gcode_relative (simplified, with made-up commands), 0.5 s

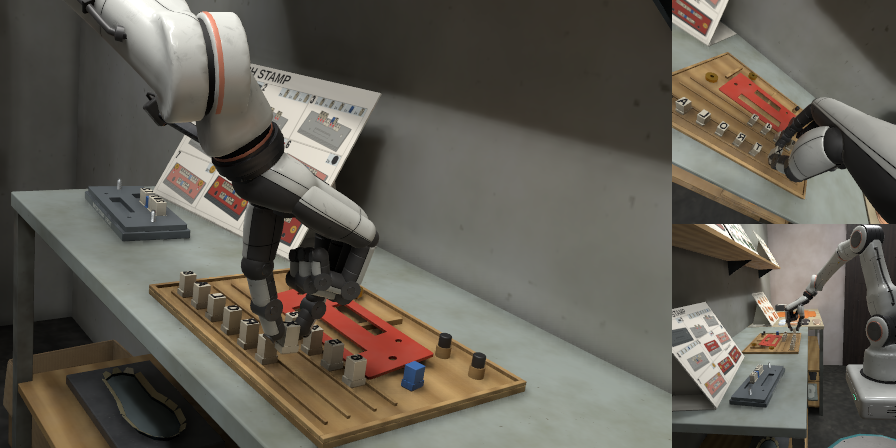R 434 -440 71, 1 -1 -100, 100 0 1, 0, tips 30 50 177, 29 84 178, 7 58 91, -14 54 83, -30 53 77. Base. Camera 15 -1037 388, 58 76 -27, 81 -58 12

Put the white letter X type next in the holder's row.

G91 G1 X32.8 Y119.0 Z29.7 A-0.2 B-0.2 C-1.1 S0.2
